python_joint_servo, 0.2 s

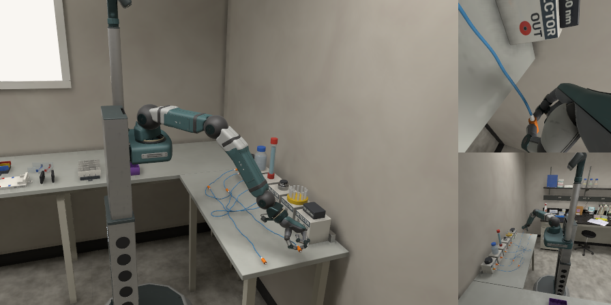R joints 49 82 62 -16 -55, 533 -580 73, -10 -64 -76, 99 -15 0, 3, tips 18 34 107, 18 58 108, 7 45 63. Torso joints 859. Camera -189 -1581 897, 35 87 -34, 93 -36 4
arm.servo_j([0.862, 1.427, 1.078, -0.281, -0.955])
arm.gripper.move(0.003)
arm.move_thumb(0.018, 0.034, 0.107)
arm.move_index(0.018, 0.058, 0.108)
arm.move_middle(0.007, 0.045, 0.063)
torso.move(0.859)

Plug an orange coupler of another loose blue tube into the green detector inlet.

arm.servo_j([0.889, 1.433, 1.006, -0.221, -0.960])
arm.gripper.move(0.000)
arm.move_thumb(0.019, 0.046, 0.099)
arm.move_index(0.021, 0.045, 0.100)
arm.move_middle(0.007, 0.045, 0.062)
